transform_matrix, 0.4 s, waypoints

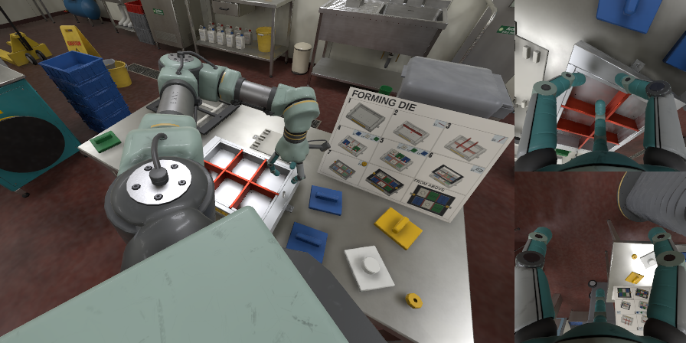R 352 -336 336, 0 0 -100, 0 100 0, 142, tips 0 -82 147, 71 41 147, -71 41 147. L 373 372 83, 0 0 -100, -7 -100 0, 51, tips 0 33 146, 29 -17 146, -29 -17 146. Base. Head 58 50. Camera 67 66 591, 34 55 -76, 85 -53 0
right matrix: -1.000 0.000 -0.003 0.352 0.000 1.000 -0.001 -0.336 0.003 -0.001 -1.000 0.336; gripper: 0.142; thumb: 0.000 -0.082 0.147; index: 0.071 0.041 0.147; middle: -0.071 0.041 0.147
left matrix: 0.998 -0.070 -0.002 0.373 -0.070 -0.998 0.005 0.372 -0.002 -0.005 -1.000 0.083; gripper: 0.051; thumb: 0.000 0.033 0.146; index: 0.029 -0.017 0.146; middle: -0.029 -0.017 0.146
base: 0.000 0.000 0.000
head: 1.009 0.868

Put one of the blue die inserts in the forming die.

right matrix: -1.000 0.000 -0.002 0.352 0.000 1.000 0.000 -0.336 0.002 0.000 -1.000 0.336
left matrix: 0.848 -0.530 0.004 0.426 -0.530 -0.848 0.002 0.301 0.003 -0.003 -1.000 0.081; gripper: 0.050; index: 0.030 -0.017 0.146; middle: -0.029 -0.016 0.147
